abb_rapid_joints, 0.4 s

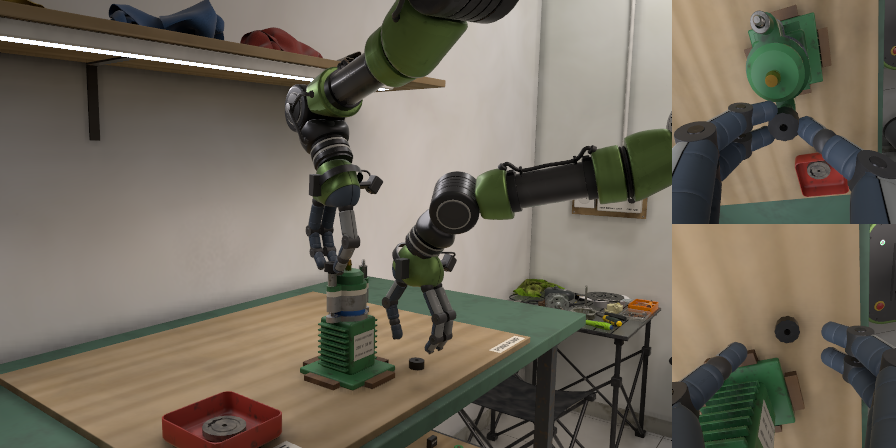R joints -19 12 66 -24 -43 -141, 571 -87 65, 0 0 -100, -99 12 0, 60, tips 0 -39 145, 12 38 147, -12 38 147. L joints -18 52 22 0 -110 -1, 640 41 198, 8 -3 -100, -94 32 -8, 15, tips 0 18 145, 12 -14 146, -12 -14 146. Torso joints 834. Base. Camera 60 715 366, 64 -76 -12, -76 -65 0
T_ROB_R: MoveAbsJ [-18.9,12.1,65.7,-24.5,-43.2,-141.2], vmax, fine, tool0;
T_ROB_R: g_MoveTo 60.1;
T_ROB_R: Set_thumb [0.0,-39.2,145.2];
T_ROB_R: Set_index [11.5,38.2,146.6];
T_ROB_R: Set_middle [-11.5,38.0,146.7];
T_ROB_L: MoveAbsJ [-17.8,52.1,22.3,-0.2,-109.6,-1.0], vmax, fine, tool0;
T_ROB_L: g_MoveTo 15.1;
T_ROB_L: Set_thumb [0.0,18.2,145.0];
T_ROB_L: Set_index [11.5,-13.8,145.8];
T_ROB_L: Set_middle [-11.5,-14.2,145.6];
Set_torso [833.8];
Set_base [0.0,0.0,0.0];

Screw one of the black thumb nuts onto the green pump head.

T_ROB_R: MoveAbsJ [-18.8,12.1,65.7,-24.4,-43.3,-141.3], vmax, fine, tool0;
T_ROB_R: g_MoveTo 60.6;
T_ROB_R: Set_thumb [0.0,-38.9,145.2];
T_ROB_R: Set_index [11.5,38.7,146.6];
T_ROB_R: Set_middle [-11.5,37.7,146.8];
T_ROB_L: MoveAbsJ [-22.9,41.4,42.4,-32.9,-101.5,-62.9], vmax, fine, tool0;
T_ROB_L: g_MoveTo 0.2;
T_ROB_L: Set_thumb [0.0,8.7,141.8];
T_ROB_L: Set_index [11.5,-7.7,143.6];
T_ROB_L: Set_middle [-11.5,-9.3,144.6];
Set_base [0.0,-0.1,0.0];
